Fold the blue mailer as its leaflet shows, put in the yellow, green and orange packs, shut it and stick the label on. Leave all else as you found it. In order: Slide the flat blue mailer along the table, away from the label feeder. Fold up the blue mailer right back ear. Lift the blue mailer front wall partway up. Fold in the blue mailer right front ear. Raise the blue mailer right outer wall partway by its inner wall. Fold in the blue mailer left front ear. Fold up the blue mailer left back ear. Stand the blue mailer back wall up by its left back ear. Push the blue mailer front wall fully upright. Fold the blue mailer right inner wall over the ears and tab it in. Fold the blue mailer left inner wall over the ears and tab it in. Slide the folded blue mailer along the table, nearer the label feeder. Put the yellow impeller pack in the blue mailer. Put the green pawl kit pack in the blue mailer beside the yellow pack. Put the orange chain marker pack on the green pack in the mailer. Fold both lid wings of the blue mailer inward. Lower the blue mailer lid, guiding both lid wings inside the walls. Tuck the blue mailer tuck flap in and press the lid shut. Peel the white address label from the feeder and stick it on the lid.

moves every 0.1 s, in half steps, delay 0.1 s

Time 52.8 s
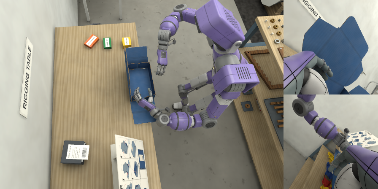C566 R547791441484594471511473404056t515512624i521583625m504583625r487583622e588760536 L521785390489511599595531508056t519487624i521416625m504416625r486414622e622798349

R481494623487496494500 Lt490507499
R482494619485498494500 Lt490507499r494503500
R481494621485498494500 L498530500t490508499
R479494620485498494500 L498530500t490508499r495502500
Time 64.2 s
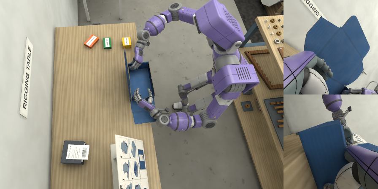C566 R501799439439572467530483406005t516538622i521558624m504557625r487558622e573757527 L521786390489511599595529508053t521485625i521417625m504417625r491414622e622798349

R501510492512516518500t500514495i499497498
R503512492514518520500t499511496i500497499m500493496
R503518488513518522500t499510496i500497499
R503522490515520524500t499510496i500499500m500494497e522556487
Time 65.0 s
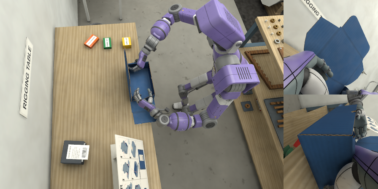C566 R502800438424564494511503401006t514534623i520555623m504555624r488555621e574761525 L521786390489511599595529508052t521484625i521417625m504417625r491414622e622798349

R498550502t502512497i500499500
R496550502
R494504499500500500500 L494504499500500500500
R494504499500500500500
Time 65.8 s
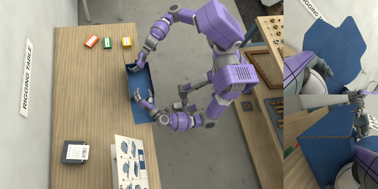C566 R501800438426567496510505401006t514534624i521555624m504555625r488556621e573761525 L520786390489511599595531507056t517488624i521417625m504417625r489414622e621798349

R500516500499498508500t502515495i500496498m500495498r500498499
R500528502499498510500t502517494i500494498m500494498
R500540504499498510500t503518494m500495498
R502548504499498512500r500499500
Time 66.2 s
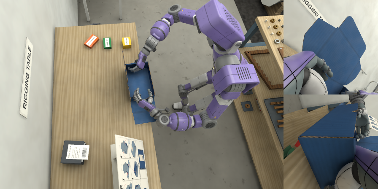C566 R501801438424565495510504401005t513534624i521554623m504554625r488555621e574762525 L521786390488511599595531508056t517488624i521417625m504417625r489414622e621798349

R502550504
R496504500500500500500 L496502502500500500500
hold
L496502500
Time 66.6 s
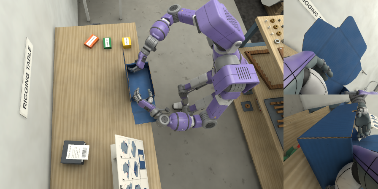C566 R501801438426567496510505401005t512535623i521555624m504555625r488556621e573761524 L520785390488512599595531508056t516489624i521417625m504417625r489415622e622798349

Rr500498499
Rt504517494m500494497
hold
hold
R494508499499496508500
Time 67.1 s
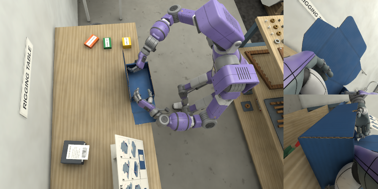C566 R501801438425566496510505401005t512535623i521555624m504555625r488556621e574762524 L520785390488511599595531508057t515489624i521417625m504417625r488415622e621798349

R486512498499492512500
R488514499499494512500
Rt501517494
R492516501t503518494
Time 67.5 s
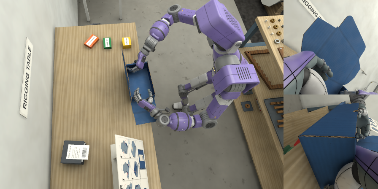C566 R500800437424564493512505401005t514535624i521555624m504555625r488555621e573761524 L521785390488511599595531508057t515489624i521417625m504417625r488415622e621798349

hold
hold
L495488495502496496500
L496476485505492493500
L502482454505494495500t500501500i500499500m500499500
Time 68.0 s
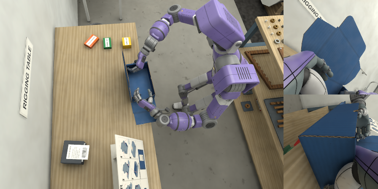C566 R500800437424564493513505401005t515535624i521555624m504555625r488555621e573761524 L520783389486510599595529510057t515489624i521417625m504417625r488415622e622798348

L509500427
L507520442
L503536474
L498544500
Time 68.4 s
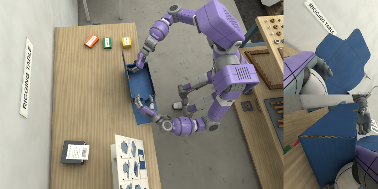C566 R500800437424564493513505401005t515535624i521555624m504555625r488556621e573761524 L522786377485509598595528512058t516489624i521416625m504416625r488415622e624797345

L494542517t499501500
L489534543t492504500
L489524557t489507500
L505512509t488510500m498501500
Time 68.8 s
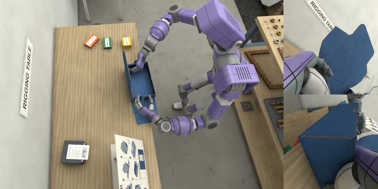C566 R500800437424564493513505401005t515535624i521555624m504555625r488556621e573761524 L521790384485508598595528513058t522486624i521416625m507411625r488415622e623798350

L529498447496502502500t491499500i500503500m497505500r500503500
L543500415482504512500t498495500i500505500m497510500r500505500
L547506413469508524500t500494500i500505500m498511500
L545512425460510533500t501496500i500505500m500505500r500505500
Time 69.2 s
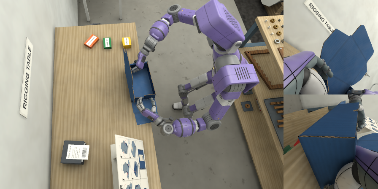C566 R500800437424564493513505401005t515535624i521555624m504555625r488556621e573761524 L528790372486516598593535508052t514487624i521420625m504418625r488419622e628796343

L541518441457512539500t501496500i500504500m500504500r500505500
L541522449455514541500t501500500i500501500m500501500
L538522450455514539500t501489498i500506499m500505499
L540522450455512539500t500499500i500501500m500501500
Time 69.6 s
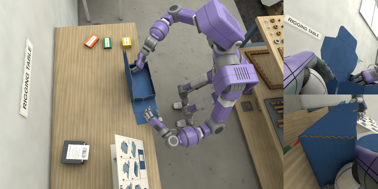C566 R500800437424564493513505401005t515535624i521555624m504555625r488556621e573761524 L538795358485543589579560484045t515484624i521424625m504424625r488424622e630793337

L540522452457512539500t500493500i500504500m500502500
L540524451455512539500t500503501i500498501m500499501
L540526452455512539500e523482475
L538536454457512539500m500499500
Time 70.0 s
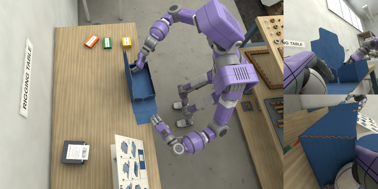C566 R500800437424564493513505401005t515535624i521555624m504555625r488556621e573761524 L547800347476565572556570456038t515479624i521426625m504425625r488424622e635789332

L531552461463512536500
L512582481483508526500
L492600503500502514500
L484572528
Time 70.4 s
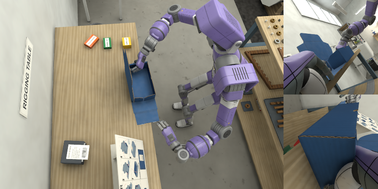C566 R500800437424564493513505401005t515535624i521555624m504555625r488556621e573761524 L552814340464571561536571440041t515481624i521425626m504425625r488424622e634791334

L487520543500502502500
L490484535498506504500
L491464523497512508500t500503500i500498500m500497500r500498500
L487444521495522511500m500495500r500497500
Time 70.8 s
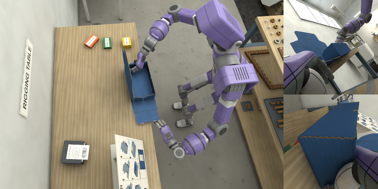C566 R499800437424564492513504401005t514535624i521554624m504555625r487556621e573760525 L550816346462568563530574439041t515481624i521425626m504426625r488424622e633792336

L484430518490532517500i500498500m501495500
L476424513483542520500m501496500
L473424511479548522500t500502500i500498500m501496500r500498500e427456453
L458432515478538515500t500503500i500497500m500495500r500498500e426454461
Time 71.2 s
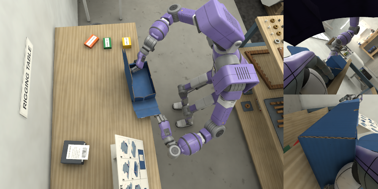C566 R499800437424564492514504401005t514535624i521555624m504555625r487556621e573760525 L546802350470569566504570429047t515484624i521423626m504421625r488422622e621786329

L443442519477522507500m500495500
L433450524478510501500
L428454528478500499500t500503500i500497500m499496500r500497500
L427458533478490499500
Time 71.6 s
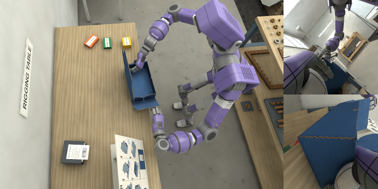C566 R499800437424564492514504401005t514535624i521555624m504555625r487556621e573760524 L532789354476580556490555417054t515487624i521420626m505416625r488419622e605779327

L427462539478484499500
L428466542478480497500
L430468544478478499500m500499500
L449480556480482502500m499500500
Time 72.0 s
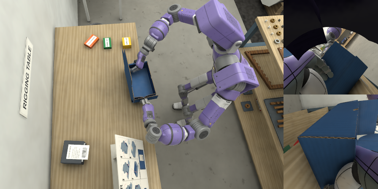C566 R499800437424564492514504401005t514535624i521555624m504555625r487556621e573760524 L517781363471588537502539408057t515489624i521418626m504415625r488417622e595774329

R496516502499500508500 L469496571484488502500m500501500
L478510578485490504500
L483522574487492505500
L486540565492496503500i500496500m500501500
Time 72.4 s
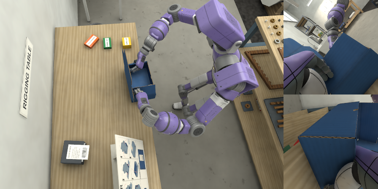C566 R499800437424564493514505401005t514535624i521555624m504555625r487556621e573760524 L512782377466591524509528405054t515489624i521424625m504416625r488417622e591776334

L489552555496498502500i500493500
L494538530i500494500
hold
hold
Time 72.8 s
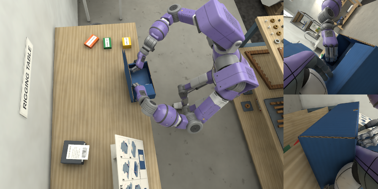C566 R499800437424564493513504401005t514535624i521555624m504555625r487556621e573760524 L510789385465591522510527404057t515489624i521416625m504417625r488417622e591779338

Li501499500
L498504500498500500500t500497500i501502500m500503500r500503500
L500506500492498501500t500495500i501505500m500505500r500505500
L500508500488496503500i500505500
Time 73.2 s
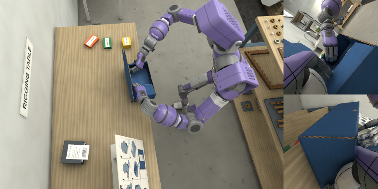C566 R499800437424564492513504401005t514535624i521555624m504555625r487556621e573760524 L510789385465591521510526404056t515488624i521415625m504419625r488418622e592779337

L498510500485494504500t500501500i500505500m500504500r500504500
L498510500483494504500i500505500
L498510502483494504500i500505500
L498510502483494504500i500507500m500503500r500503500
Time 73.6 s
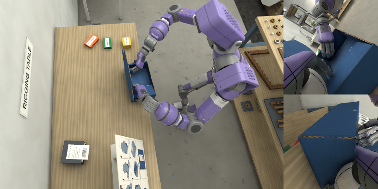C566 R499800437424564492514504401005t514535624i521555624m504555625r487556621e573760524 L511791385461592507514513402051t515488624i521419625m504424625r488423622e592779337

L498512500485496504500i500512500m500509500r500508500
L498512498487496506500t500498500i500501500m500502500r500503500
L498514496487496510500t501491500i500502500
L498516496490496513500
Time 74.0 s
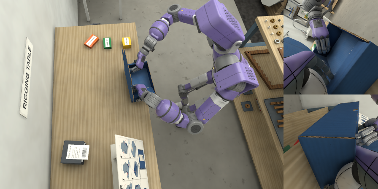C566 R499800437424564492514504401005t514535624i521555624m504555625r487556621e573760524 L511793384456590496517504401046t515486624i521422626m504428625r488428622e594780336

L498518496492496513500
L499516494490496513500t500494499i500506499m500503500r500504500
L499518494490498515500t500494499m500504500r500505500
L499520492492498515500i500506499
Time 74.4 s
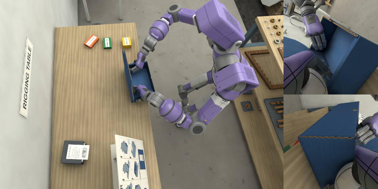C566 R499800437424564492514504401005t514535624i521555624m504555625r487556621e573760524 L510795383447584489519500402036t515478624i521425625m504429625r488430622e598782335

L499520492492496515500t500496500i500505500m500503500r500503500
L497520492492496513500t500497500i500505500m500503500r500503500
L497520490491494511500t500497500
L499520490489494511500t500496499i500505499m500503499r500503500
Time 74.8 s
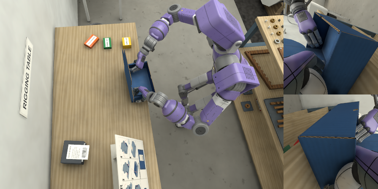C566 R499800437424564492514504401005t514535624i521555624m504555625r487556621e573760524 L510799381439577483522496403028t516474624i521429625m504432625r488434622e603785335

L499514492t500495499i500506499m500503499r500503500
Lt500495499i500506499m500504499
Lt500495499i500507499
Lt500495499i500507499m500504500r500501500
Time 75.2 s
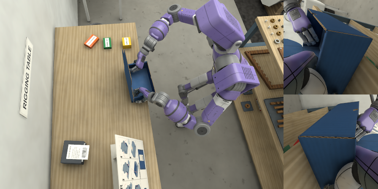C566 R499800437424564492514504401005t514535624i521555624m504555625r487556621e573760524 L510800381437575480524494403022t516469623i521430625m504434625r488436622e605785335

Lt500494498i500508499
R498502500500500500500 L498502500500500500500t500493498m500504499
Lt501492498i500508499
Lt501489497i500510498m501505498r500502500
Lt501487496
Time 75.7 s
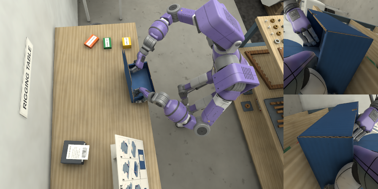C566 R499800437425565492514504401005t514536624i521555624m504556625r487556621e572760524 L510799381436575480524494403021t516470623i521432625m504435625r488437622e605786335

Lt501486496i500511498m500506499r500502500
Lt501485496
R498506502500500504500t504526488i499489495m501491496r501497499 L498504498t501483495i499512497
R498514504499500508500t504528487i499488494 L498508496498498498500t501482494m501506498
R498516504499500508500t504529486i499486494m501489495 L499508494504504498500t501481493i500513496
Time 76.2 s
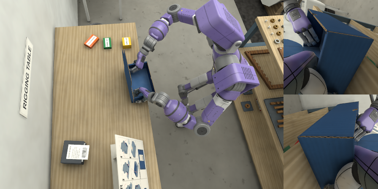C566 R499800437424564492514504401004t514536623i521555624m504556625r488556621e573761524 L510799381436575480524494403020t516469623i521432625m503436625r488439622e605785335

R498516504499500506500 L499506492514514502500
L499506492522520505500t502480493i500514496m500508497
L499504492523520507500t502480493i499516496
L499502492523522507500t502480493i499517495m500509496r500504498
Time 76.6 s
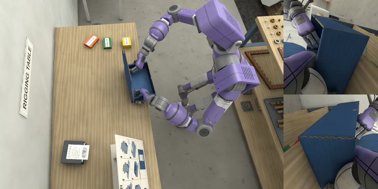C566 R499800436424564492514504401004t514536623i521555624m505555625r488556621e573761524 L510800380433574495513506401018t516467622i521432625m504435626r488439622e609784331

L499500492523522507500
L497500496517516506500t502478492i500519494m501512496r500506498
hold
L498502502498498500500t502476491i500519494m501511496
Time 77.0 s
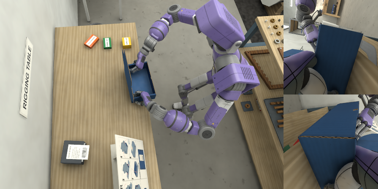C566 R499800437424564492513504401004t514536623i521555624m505555625r488556621e573761524 L510799379431571513501519402014t516466622i521435625m504437625r487440621e610783330

L498504504486488496500
L497506508481482494500
L497508510477480493500
L495508507477480493500
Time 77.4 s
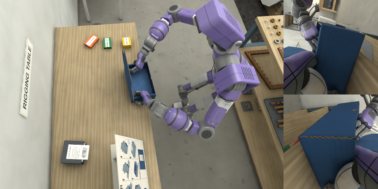C566 R499800437424564492513504401004t514536623i521555624m505555625r488556621e573761524 L511799380433574496513506401013t516466623i522437625m504439625r487442621e608783330

L495510507477478491500t502474489i499515494
L495512505483482494500
hold
Lt502471487i499512496m500506498r500500501
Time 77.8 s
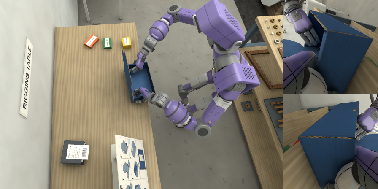C566 R499800437424564492513504401004t514536623i521555624m505555625r488556621e573761524 L510799380436574480524494403013t516468624i521439624m505441624r488443620e605784333

L496510498
hold
hold
L497508496508508499500
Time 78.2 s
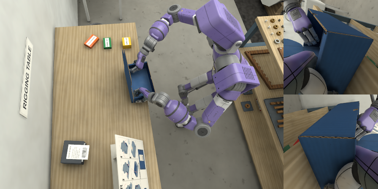C566 R499800437424564492513504401004t514536623i521555624m505555625r488556621e573761524 L510799380436574480524494403013t516468624i521438624m504441624r487443622e605784333

L497508494518518500500
L499506492524520501500
L497504494524520503500
L497504494524522503500t502475489i500514495m500508497r501503499
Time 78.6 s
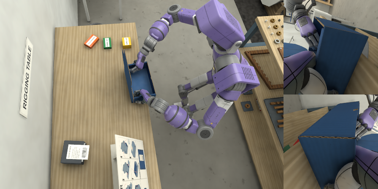C566 R499800437424564492513504401004t514536623i521554624m505555625r488556621e573761524 L510799379433574503508512401011t516465622i521438624m504440625r487441622e608782329

L497502496524520503500
R498516504 L496500498516512502500
hold
L498500502t501477490r500505498
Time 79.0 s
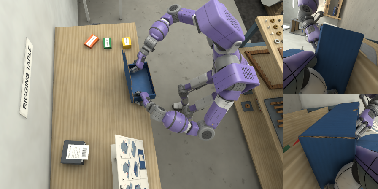C566 R499800437424564493513504401004t514536623i521554624m505555625r488556621e573761524 L510799379433573514502520402009t516464622i522439624m504440625r488441622e608782328

hold
Lt500484494i499509497m501506497r500504498
Lt500486495i499508497m501505497
hold
Lm500505498
L500500502
L502498502
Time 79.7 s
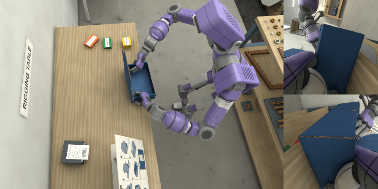C566 R499800437423564493513504401004t514536623i521554624m505555625r488556621e573761524 L510799379433573514502520402010t516465622i521439624m504440625r487442622e608782328

hold
hold
hold
L499502506492494499500
L499504508482486498500t500483494
